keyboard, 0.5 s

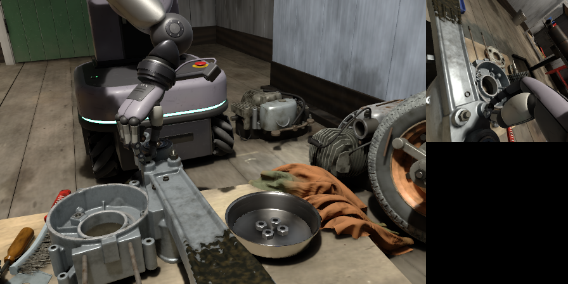R -118 253 554, 0 100 -1, -59 0 -80, 3, tips 13 27 104, 13 49 105, 5 37 59, -8 34 52. Camera 465, -1 39 92, 100 4 0

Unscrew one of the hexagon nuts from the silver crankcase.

> s2 q59 x3 middle 0 0 -2 ring 0 1 -3
